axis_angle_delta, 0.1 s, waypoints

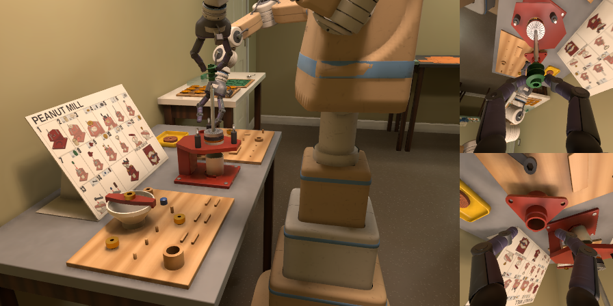R 440 -176 125, 21 37 -91, -87 49 0, 64, tips 0 -40 146, 0 40 146. L 359 14 342, 20 -38 -90, 88 48 0, 27, tips 0 21 146, 0 -22 146. Base. Camera 64 969 478, 23 -90 -37, -97 -24 -2

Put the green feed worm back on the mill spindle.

right position: -0.1 0.0 0.0; gripper: 6.4; thumb: 0.0 0.0 0.0; index: 0.0 0.0 0.0
left position: 0.2 0.3 -1.1; gripper: 1.3; thumb: 0.0 -1.3 -0.5; index: 0.0 1.9 -0.7
base: 0.0 0.0 0.0
